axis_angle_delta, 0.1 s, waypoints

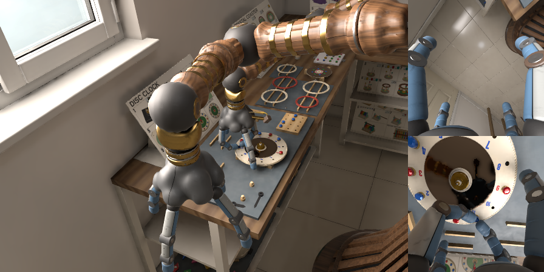R 607 14 43, 0 0 -100, 64 76 0, 7, tips 0 -13 163, 116 0 177, 0 13 163, -116 0 177. L 446 550 290, 0 0 -100, 0 -100 0, 195, tips 0 110 179, 110 0 179, 0 -110 179, -110 0 179. Camera 141 940 867, 45 -67 -59, -87 -48 -11

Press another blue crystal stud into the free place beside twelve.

right position: 0.0 0.0 0.6; rotation: -0.30 -0.19 0.93 0.3; gripper: 1.0; thumb: 0.0 -0.3 0.0; index: 0.1 0.0 -0.1; middle: 0.0 0.2 0.0; ring: 0.0 0.0 0.0
left position: 0.0 0.1 0.0; rotation: 0.40 -0.92 0.07 0.1
